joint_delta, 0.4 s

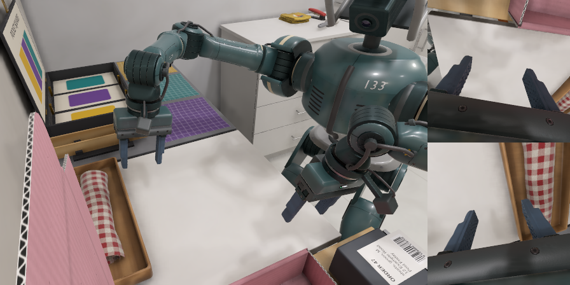R joints 112 36 -102 75 -82 91 -31, 576 -241 141, 16 -6 -98, 92 -36 17, 65. L joints 100 41 -84 110 101 -83 -43, 432 90 114, 11 -27 -96, 91 -37 20, 75. Torso joints 241. Base. Camera 833 230 553, -58 -57 -58, -69 72 0

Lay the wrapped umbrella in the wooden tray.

done
